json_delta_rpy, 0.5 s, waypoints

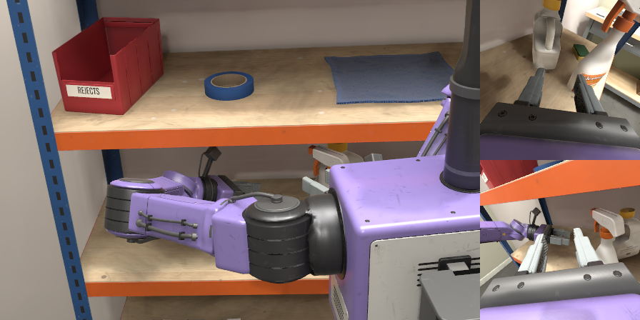R 437 121 1126, 88 47 -5, 47 -88 -4, 45. L 623 218 996, 30 -90 -31, -94 -34 7, 50. Camera -707 340 1807, 88 -5 -47, -9 -99 -6

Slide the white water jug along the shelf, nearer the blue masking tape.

{"right": {"position": {"x": 42.7, "y": 26.7, "z": -68.0}, "rotation": {"roll": -2.3, "pitch": -1.1, "yaw": 14.2}}, "left": {"position": {"x": 65.8, "y": -67.2, "z": 41.5}, "rotation": {"roll": -13.0, "pitch": -8.4, "yaw": -0.5}}}
